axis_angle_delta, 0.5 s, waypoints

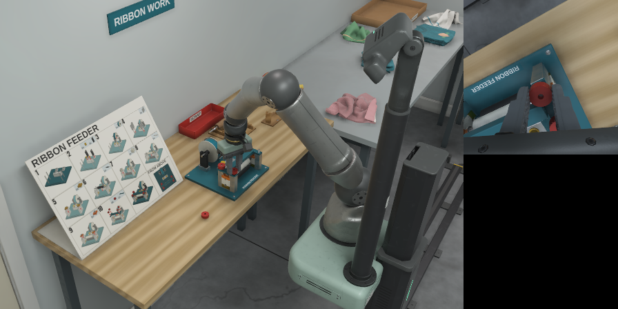R 474 -21 110, 1 0 -100, 37 93 1, 24. Base. Camera -327 1136 1174, 47 -67 -58, -81 -58 1

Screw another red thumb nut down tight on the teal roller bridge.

position: 0.0 0.0 0.0; rotation: 0.00 0.00 1.00 7.2; gripper: 3.9
base: 0.0 0.0 0.0
